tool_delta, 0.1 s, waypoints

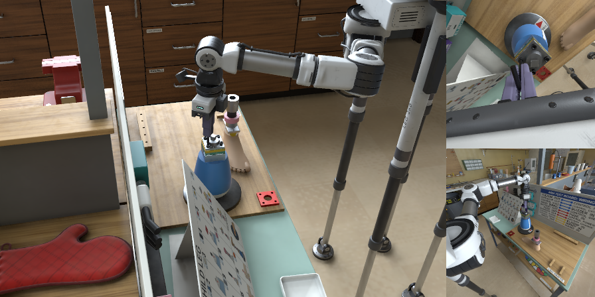R -17 807 1100, -1 100 1, 36 -1 93, 4. Base. Camera 1865, 2 62 79, 100 -3 0

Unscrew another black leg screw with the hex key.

R500499501501499395496 B500500500
